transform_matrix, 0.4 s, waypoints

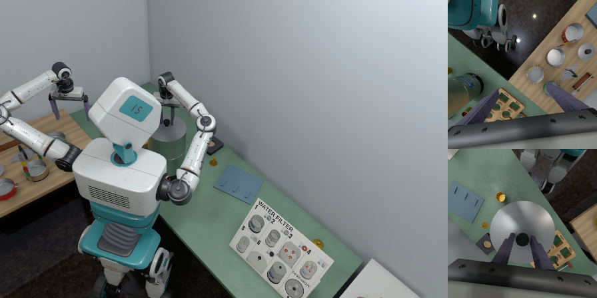R 498 -2 353, 0 0 -100, -22 97 0, 43. L 301 386 406, 0 0 -100, -32 95 0, 128. Base. Camera -756 -521 1586, 69 11 -72, 28 -95 11
right matrix: -0.975 -0.223 0.001 0.498 -0.223 0.975 -0.002 -0.002 0.000 -0.002 -1.000 0.353; gripper: 0.043
left matrix: -0.946 -0.325 0.001 0.301 -0.325 0.946 0.002 0.386 -0.001 0.002 -1.000 0.406; gripper: 0.128
base: 0.000 0.000 0.000

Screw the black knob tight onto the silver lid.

right matrix: -0.975 -0.220 0.001 0.498 -0.220 0.975 -0.001 -0.002 0.000 -0.001 -1.000 0.353; gripper: 0.024
